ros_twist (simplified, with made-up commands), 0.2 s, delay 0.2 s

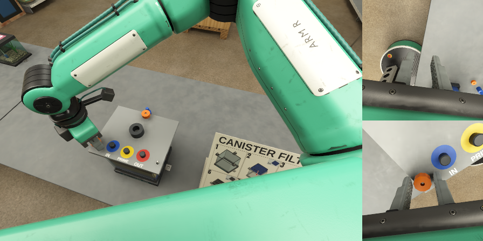R 391 187 197, 0 0 -100, -84 -55 0, 35. L 400 504 317, -1 0 -100, 88 -48 -1, 28. Base. Camera 124 -10 635, 55 -11 -83, -19 -98 0

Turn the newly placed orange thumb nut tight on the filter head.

right_twist: {linear: {x: -0.002, y: 0.002, z: -0.001}, angular: {x: -0.01, y: 0.01, z: 2.08}}
right_gripper: {position: 0.035}
left_twist: {linear: {x: 0.000, y: 0.000, z: 0.000}, angular: {x: 0.00, y: 0.00, z: 0.00}}
left_gripper: {position: 0.028}
cmd_vel: {linear: {x: 0.000, y: 0.000}, angular: {z: 0.00}}
